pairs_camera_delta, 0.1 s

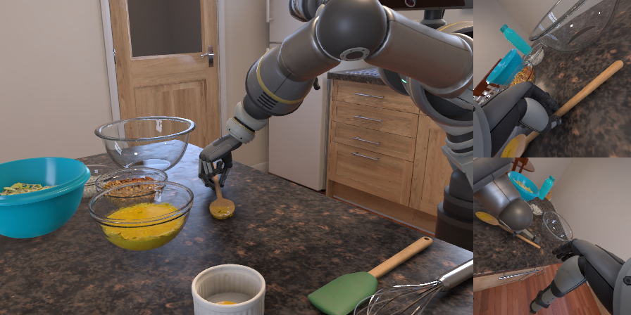R 133 -165 1011, 2 95 30, -99 -2 13, 81, tips 13 -10 103, 18 89 104, 3 90 105, -11 90 102, -24 88 86. L -45 55 956, 2 95 30, 99 -6 13, 5, tips 13 -29 104, 20 -46 105, 5 -46 105, -8 -33 50, -17 -32 46. Camera 355, -2 -95 -30

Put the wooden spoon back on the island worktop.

R: position x=+0 y=+0 z=+0 | L: position x=+0 y=+0 z=+1 rotation rx=+0.0 ry=+0.0 rz=+0.1 grip=-5 thumb thumb_x=+7 thumb_y=-41 thumb_z=-27 index index_x=-5 index_y=+22 index_z=-12 middle middle_x=-2 middle_y=+21 middle_z=-14 ring ring_x=+0 ring_y=+0 ring_z=+0 little little_x=+1 little_y=+0 little_z=+0
